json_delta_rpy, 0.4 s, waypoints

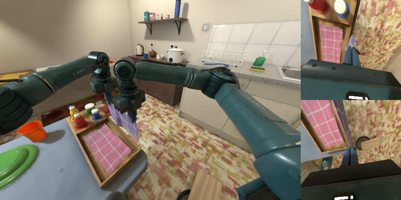R 429 -44 174, -1 -1 -100, 49 -87 1, 2. L 592 55 174, 0 1 -100, 49 -87 -1, 2. Base. Camera 115 -25 471, 80 -24 -55, -29 -96 0

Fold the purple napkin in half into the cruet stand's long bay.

{"right": {"position": {"x": -0.4, "y": -0.2, "z": 0.2}, "grip": 0.00}, "left": {"position": {"x": 0.1, "y": 0.1, "z": 0.0}, "grip": 0.00}, "base": {"forward": -0.1, "left": 0.0, "turn_left": 0.0}}
